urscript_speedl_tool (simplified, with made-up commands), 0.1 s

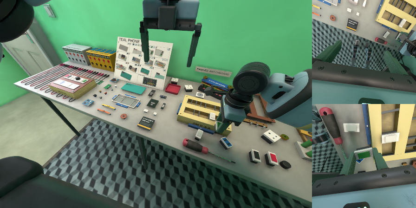R 253 364 260, 0 100 0, 34 0 94, 43. L 32 125 310, 0 100 0, 97 0 -26, 110. Base. Head 15 44. Camera 457, 0 69 72, 100 0 0

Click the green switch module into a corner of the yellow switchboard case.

right: speedl(in_tool([-0.060, 0.230, -0.034, 0.02, 0.02, 0.06]), a=5)
right: rq_move(177)
left: speedl(in_tool([0.000, 0.000, 0.000, 0.00, 0.00, 0.00]), a=5)
left: rq_move(0)
set_base([0.000, 0.000, 0.00])
set_head([0.00, 0.00])
